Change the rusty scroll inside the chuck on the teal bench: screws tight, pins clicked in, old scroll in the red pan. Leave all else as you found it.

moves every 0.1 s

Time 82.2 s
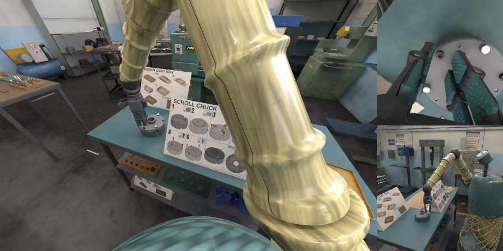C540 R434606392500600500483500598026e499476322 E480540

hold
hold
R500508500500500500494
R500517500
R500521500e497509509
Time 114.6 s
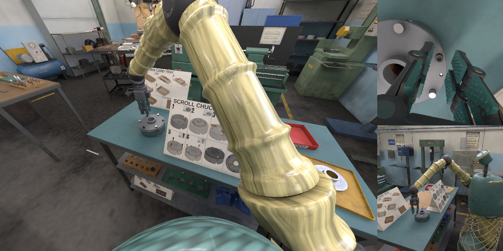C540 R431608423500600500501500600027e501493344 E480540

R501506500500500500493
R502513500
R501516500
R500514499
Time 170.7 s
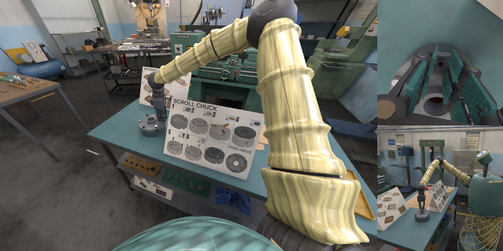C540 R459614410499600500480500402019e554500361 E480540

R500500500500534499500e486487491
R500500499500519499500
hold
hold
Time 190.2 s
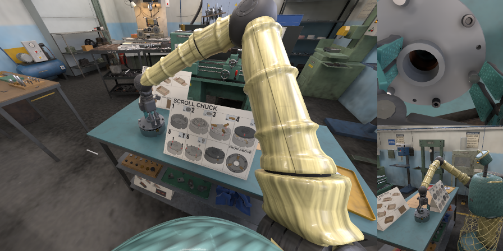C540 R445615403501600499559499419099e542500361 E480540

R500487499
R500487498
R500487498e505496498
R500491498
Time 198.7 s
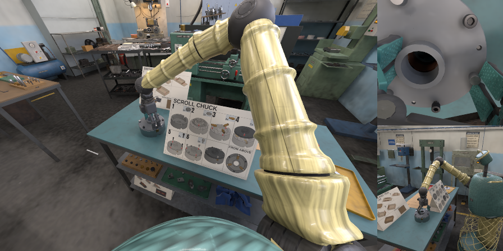C540 R445618403500600500559500419100e542501362 E480540

hold
hold
R499494499
hold
hold
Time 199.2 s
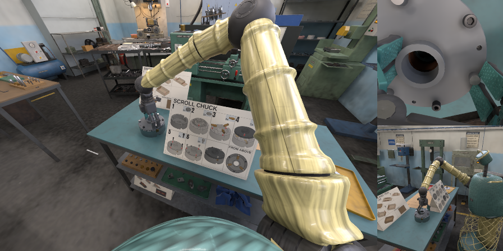C540 R445617404500600500559500419100e542501362 E480540

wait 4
R500493499
R500491499
R500490499
R500492499
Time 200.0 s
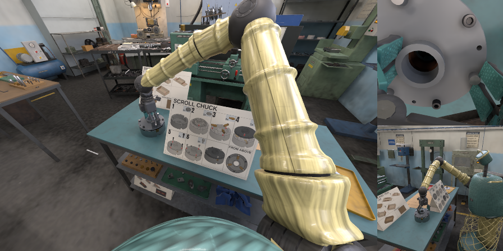C540 R445616403500600499559499419100e542501361 E480540

hold
hold
hold
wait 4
R500493499
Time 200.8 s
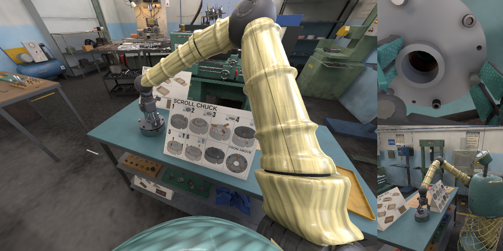C540 R445616403500600499559499419100e542501361 E480540

hold
R500493499
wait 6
R500494499
R500493499
hold
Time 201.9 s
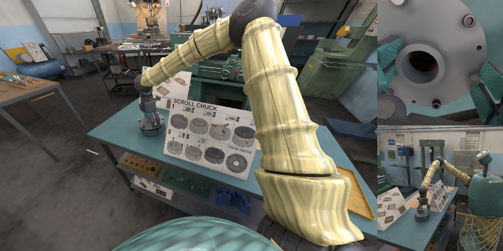C540 R445616403500600499559499419100e542500361 E480540

R500492499
Re504499499
R500493499
R500493500
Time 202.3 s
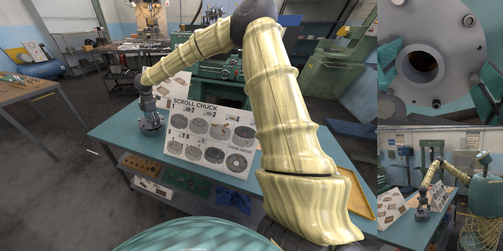C540 R445615403501600499559499419100e543500361 E480540

hold
R499492499
R500492499
R500491499
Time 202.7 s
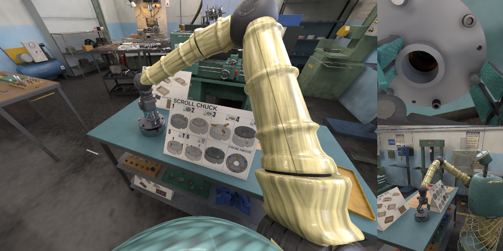C540 R445614404500600499559499419100e543500361 E480540

R500490499
R500489499
R500489499
R500490499
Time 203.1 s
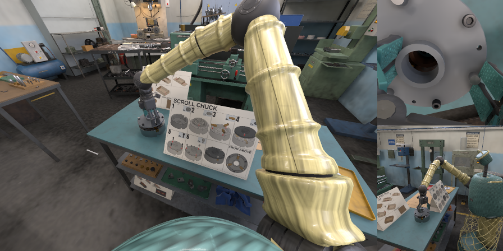C540 R445612403500600499559499419100e543499360 E480540

R500490499
R500489499
R500488499
R500489499
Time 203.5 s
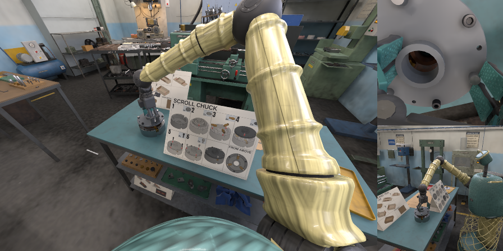C540 R445610403500600499559499419100e544498360 E480540

hold
hold
hold
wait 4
R495492499
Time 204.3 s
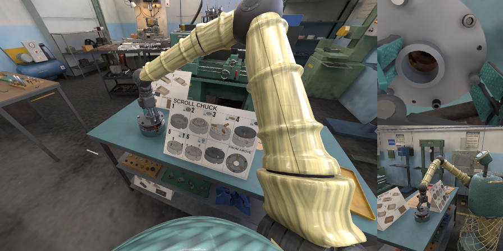C540 R445609403500600499559499419100e544498360 E480540

R490490499
R484490499
R479491498
R473492499
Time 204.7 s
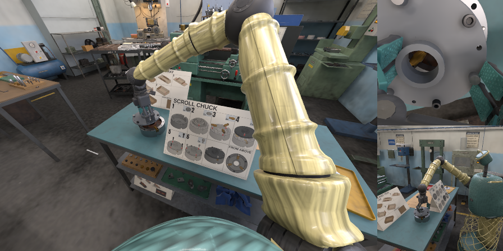C540 R437607403500600499559499419100e539498359 E480540

R468493498e477504501
R463494498e473507501
R459495499502500502500
R457495498
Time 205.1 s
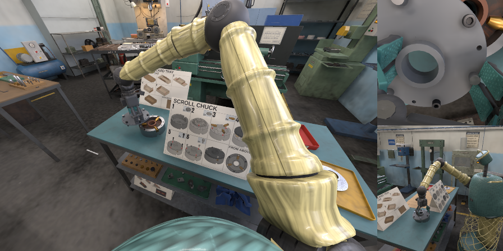C540 R423607403500600499559499419100e526502360 E480540

R456494498
R456496498
R457501499
R461510499502500502500e469518499
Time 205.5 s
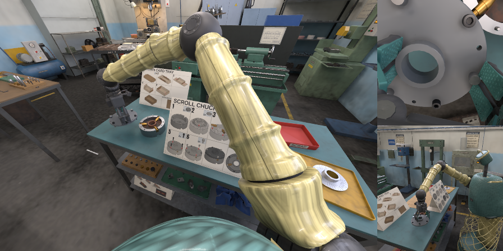C540 R405608402500600500559500419100e509508359 E480540

R467518499
R478525499
R487527499
R495526499
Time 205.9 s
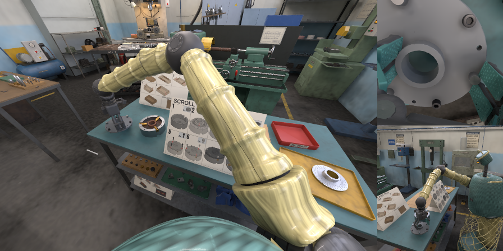C540 R393622402499600500559501419100e498518359 E480540

R500521500
R502514500
R501508499
R501505499
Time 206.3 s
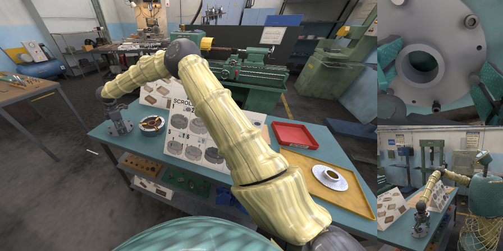C540 R393630402499600500559501419100e496522361 E480540

R501504499e502502502
Re503501502
R501501499500500500512
hold
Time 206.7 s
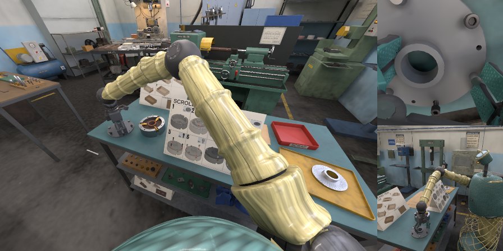C540 R393631402498600501559502419108e496523362 E480540

R501500500
hold
hold
hold
R500489499
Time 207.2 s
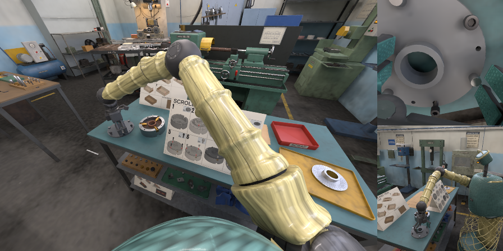C540 R393631402498600501559502419112e496523362 E480540

R500476500
R501462500500499500500
R506456500501495499460
R521462499504483495460e519476495
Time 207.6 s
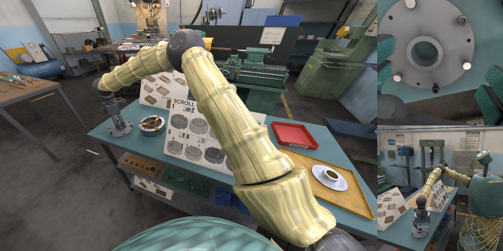C540 R394619402498600502560502420112e499516359 E480540

R536474499507470492460
R544487499509464492460
R546494499511463493460
R546498498512462494471e542474497
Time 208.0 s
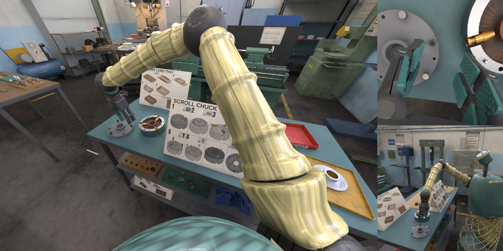C540 R412609402505598517591503460042e513504357 E480540

R546499498512462495500e547477497
R546499499513462497500e553478497
R546499499513462500500
R544500498512463502500
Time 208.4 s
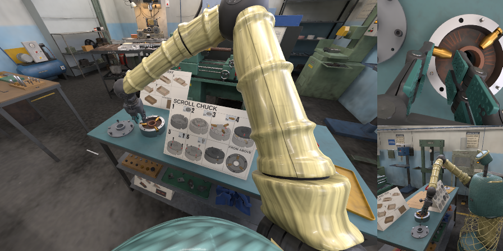C540 R431609402493593536599501516029e536494356 E480540

R541503498511465503500e565495499
R532506498509471503500e556503502
R523508498506480503500e541507503
R512506499503490502500
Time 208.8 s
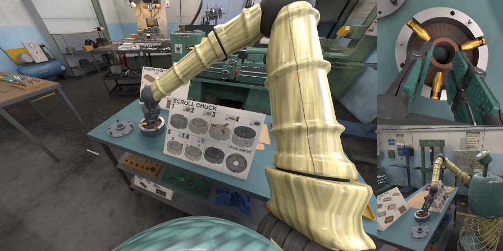C540 R446611401472587541583500556029e559494356 E480540

R503502499500497500500
hold
R499500500
R500501501
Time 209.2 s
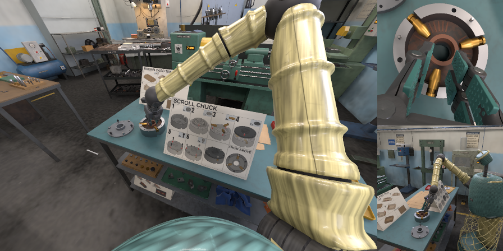C540 R447612401471587541581500559029e561494357 E480540

R500506501
R500512500
R500514500
R500512500
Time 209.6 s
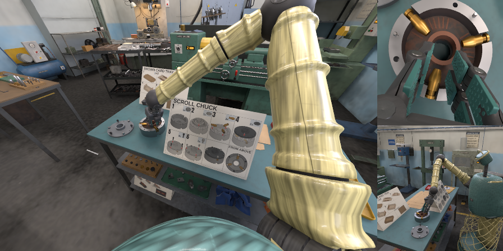C540 R447615401471587541581500559029e559496358 E480540

R500510500
R500508500
hold
hold
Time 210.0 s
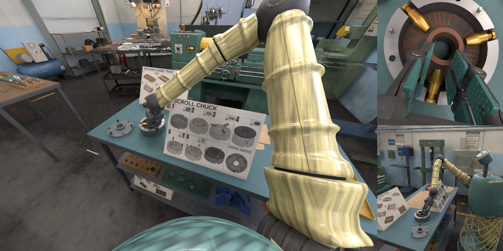C540 R447619402471587541581500559029e558497359 E480540

hold
R500500500500501500483
Re502502502
R500500500500500500500
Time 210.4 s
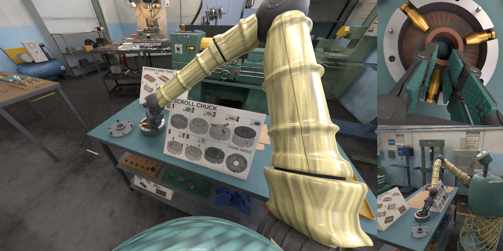C540 R447619402471587541582500558019e558497359 E480540

hold
hold
hold
R500489499
R499477500
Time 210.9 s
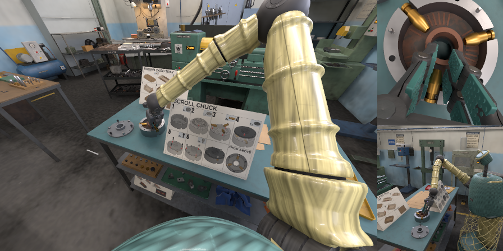C540 R447618402471587541581500558019e559497358 E480540

R499463501500501500500e510486488
R496458504500505500500e507485487
R487467517501517500500e479484489
R477483530502530500500e446488492
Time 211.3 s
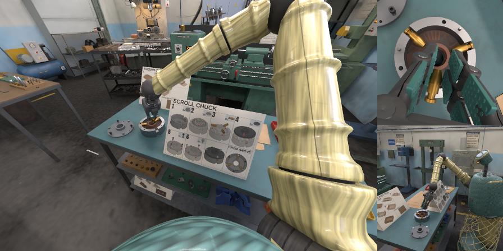C540 R444603405475586544587500549019e558490354 E480540

R470497538502538500500e427495495
R470505539503540500500e421506497
R472507539504540500500e420515499
R472511538504540499500e422526502
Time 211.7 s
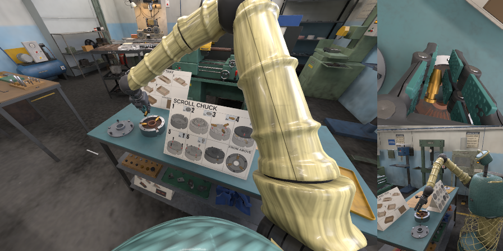C540 R433603421503585553600500494019e527492353 E480540

R471517536503539499500e424537505
R473525533503535499500e430547507
R479534526503528499500e443549508
R486540518503519499500e458546508
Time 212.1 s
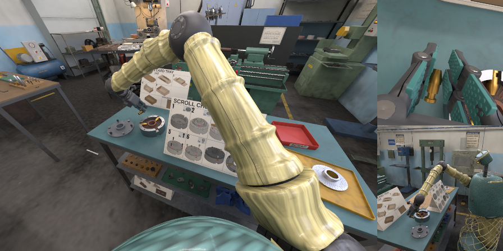C540 R423610434528584547586500449019e499511356 E480540

R493538510502511500500
R497530503501504500500
R500519500
R500513499
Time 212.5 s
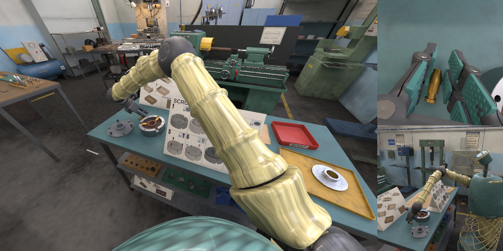C540 R420625437535583544578500438019e492521358 E480540

R500507500
R500503500500500500511
hold
hold
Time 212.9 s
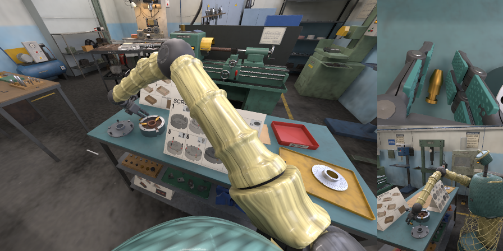C540 R420627437535583544578500438030e491522358 E480540

hold
hold
hold
hold
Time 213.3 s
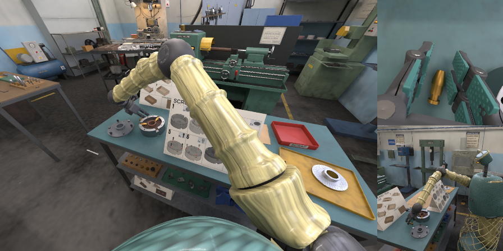C540 R420627437535583544578500438030e491522358 E480540

R500488500
R501475499500501500497
R504463492500506500497e507481494
R508460482499513501500e507479493
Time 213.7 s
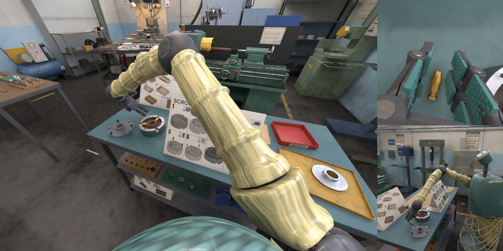C540 R420620437536583544577500437027e493517357 E480540

R513468470499524502500e504479490
R518481458498533502500e501484490
R520493452498537502500e502488494
R520500453498537501500e505491497
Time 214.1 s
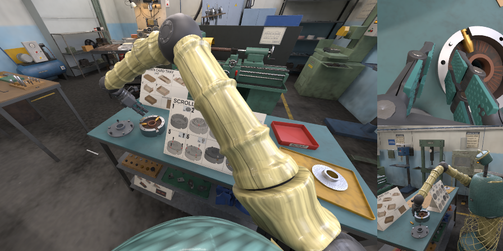C540 R428609420547585523542502409027e495509353 E480540

R516506463498530501500
R511509473499522501500
R506507486499512500500
hold
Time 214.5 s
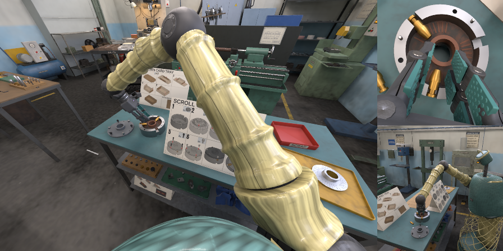C540 R433612408551586506511501401027e497507352 E480540

hold
hold
R499506498500500501500
R499512498500500502500
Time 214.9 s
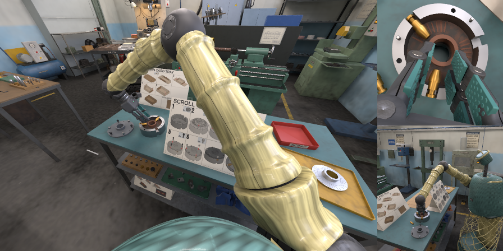C540 R433613408550586506510501400027e497507353 E480540

R499514499
R500512499
R500509499
R500507499
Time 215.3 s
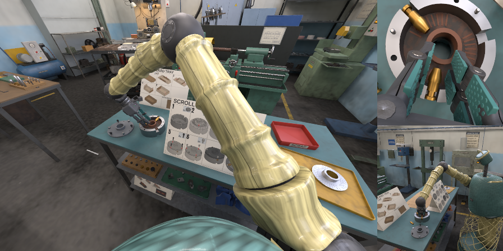C540 R433618407550587505510500401027e496509353 E480540

hold
hold
R500500500500500500485
hold
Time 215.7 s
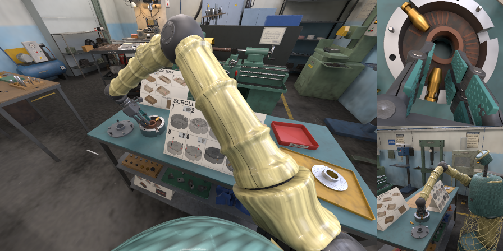C540 R433619407549587505510501401026e496510354 E480540

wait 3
R500500500500500500492
hold
hold
R499489500
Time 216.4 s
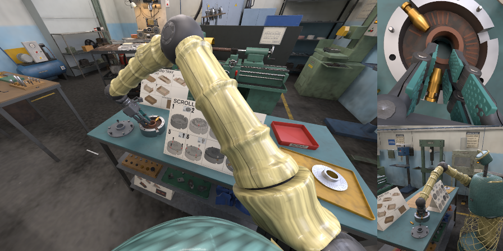C540 R433619407550587505510500401019e496510354 E480540

R500476500e506490496
R501462500500501500500e510484494
R506458502500505500500e511483494
R520467510500518499500e514491501
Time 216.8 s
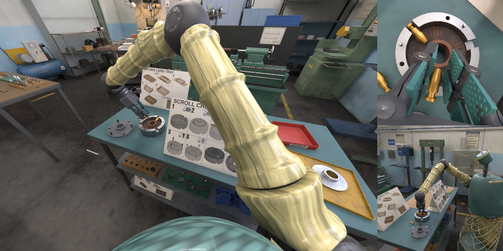C540 R435603408550587502504501400019e500504352 E480540

R535483516500531498500e518502510
R543497521499538497500e521510517
R544504521498540497500e524514520
R543508520498539498500e527515521
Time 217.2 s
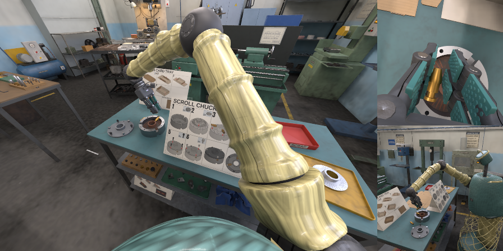C540 R452602417546585474450500413019e509506358 E480540

R543510520499539498500e531514520
R542515520499538498500e532516521
R538523519498535499500
R529533514498527499500
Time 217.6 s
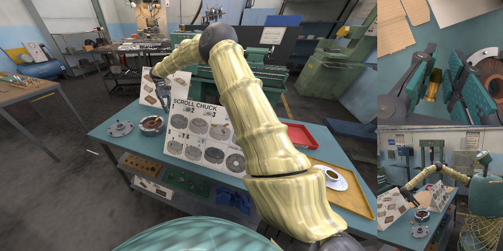C540 R468609424529583453415500447019e522513366 E480540

R520539510499519499500
R510535505500510499500
R504528501
R500519499
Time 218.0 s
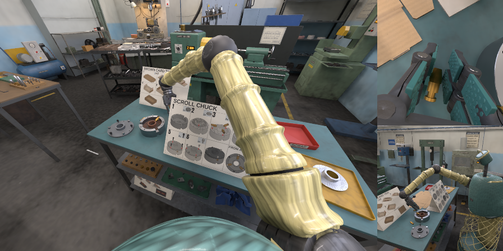C540 R474624427521582447407500463019e526521371 E480540

R499513499
R500505500
R500501500500500500511
hold
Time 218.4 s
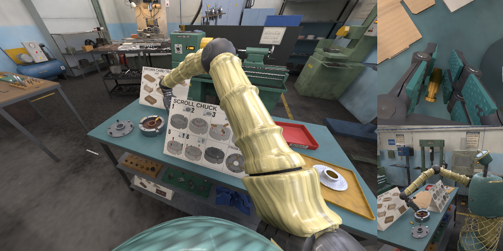C540 R474627427521583448407500463024e525523372 E480540

hold
hold
hold
hold
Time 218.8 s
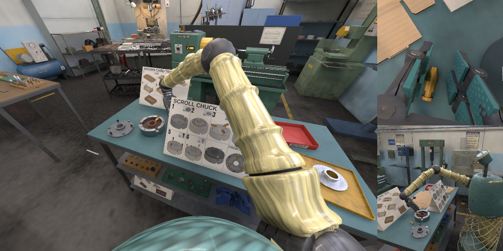C540 R474627427521583448407500463030e525523372 E480540

hold
R500489500
R499476499501501501497
R493464496501506501497e508481493
